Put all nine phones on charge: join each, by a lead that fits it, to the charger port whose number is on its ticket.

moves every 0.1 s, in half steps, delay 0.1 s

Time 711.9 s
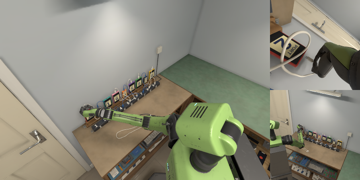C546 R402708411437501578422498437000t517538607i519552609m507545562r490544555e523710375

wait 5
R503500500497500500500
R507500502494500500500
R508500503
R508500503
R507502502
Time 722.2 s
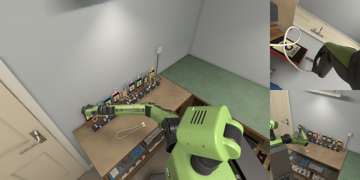C546 R404710411429512569430499429000t517538607i519552609m507545563r490544555e528697391

R500510500
R502508499
Rt502514492i503487490r500500501
Rt503516490i504485488
Rt503518488i504483486
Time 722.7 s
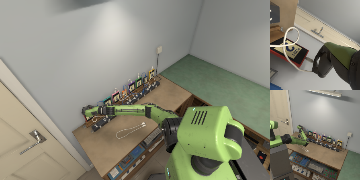C546 R404711411429511569430499428000t516538607i519552609m507545563r490544555e527698390

Rt504520487i505481485
Rt504522485i505480483
Rt504522484i505479482
hold
hold
R499504503
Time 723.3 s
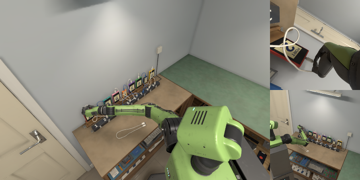C546 R404711411429511569430499428000t516538607i519552609m507545563r490544556e528698390

R499502503
R498500501
R500498500
hold
Rt503519487i504482485r500500499
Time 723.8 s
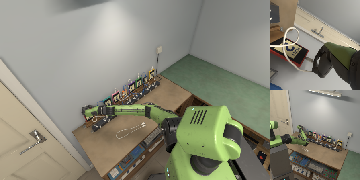C546 R404711411429512569430499429000t516538607i519552609m507545563r490544556e528698391

R500498500t503515491i503486489m500500499
Rt502512493i502488491
R500498500
hold
hold
hold
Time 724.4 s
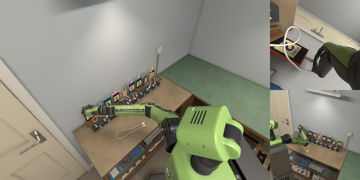C546 R404710411429512569430499428000t517538607i520552609m507545562r490544555e528698391

R503498498
R505496497
R504500499
R503506501500500500500
R500508500
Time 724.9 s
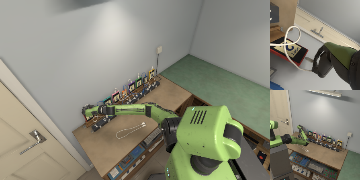C546 R405711411429512569430500428000t517538607i520552609m507545562r490544555e528697391

R499508498
Ri502487491m500500501r500500501
Rt503515491i502486489
Rt504517489i503484487
Rt504519488i504482486
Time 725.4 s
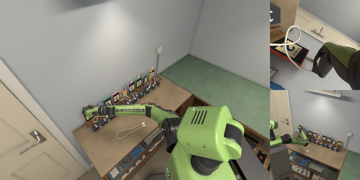C546 R405711411429512569430500428000t516538607i519552609m507545562r490544556e528698391

R500506500t505521486i505481484
Rt505522484i505479482
hold
hold
R498500501
R498496501
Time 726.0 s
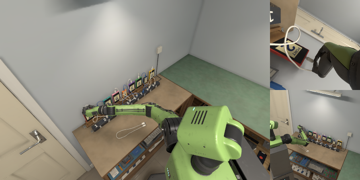C546 R405711411429512569431500428000t516538607i519552609m507545563r490544556e528697391

R496492501
R494488499t504519488i504482486r500500499
R496490498501500502500t503514491i503486489m500500499
R497494499t503511494i503489492
hold
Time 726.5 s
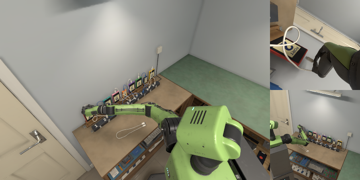C546 R404709411429511569430499428000t516538607i519552609m507545562r490544555e528697391

hold
hold
hold
hold
R498502501
